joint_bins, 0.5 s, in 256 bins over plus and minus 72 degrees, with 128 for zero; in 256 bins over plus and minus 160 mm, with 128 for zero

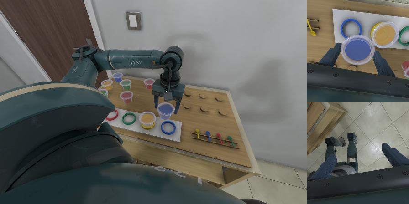R joints 156 63 -113 121 -47 107 -122, 281 -265 337, 0 0 -100, 0 -100 0, 110. L joints 86 65 -79 127 -87 97 85, 355 249 126, -1 1 -100, -38 92 1, 76. Torso joints 350. Base. Head 45 43. Camera 88 59 463, 52 52 -68, 71 -71 0

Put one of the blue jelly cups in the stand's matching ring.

128 128 128 128 128 128 128 255 123 119 125 132 121 124 140 171 128 128 128 128 128 128
